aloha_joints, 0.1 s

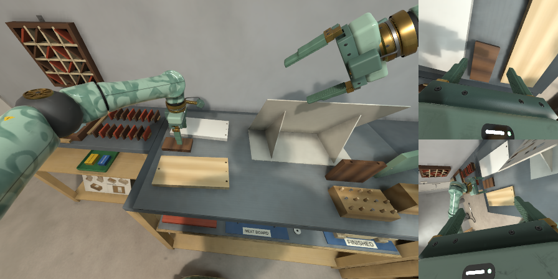R joints 102 58 -66 104 137 -83 80, 520 -180 373, 28 68 -68, -1 -71 -71, 110. L joints 97 22 -98 64 122 -97 -17, 608 156 100, 0 -1 -100, -100 -2 0, 88. Torso joints 289. Base. Head 5 46. Camera 167 7 526, 70 6 -72, 8 -100 0
[1.690, 0.379, -1.703, 1.124, 2.122, -1.697, -0.295, 0.80, 1.778, 1.016, -1.149, 1.811, 2.396, -1.456, 1.390, 1.00, 0.289, 0.000, 0.000, 0.000, 0.081, 0.798]

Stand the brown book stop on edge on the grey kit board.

[1.673, 0.363, -1.694, 1.071, 2.101, -1.682, -0.336, 0.80, 1.778, 1.015, -1.149, 1.811, 2.397, -1.456, 1.389, 1.00, 0.289, 0.000, 0.000, 0.000, 0.081, 0.798]
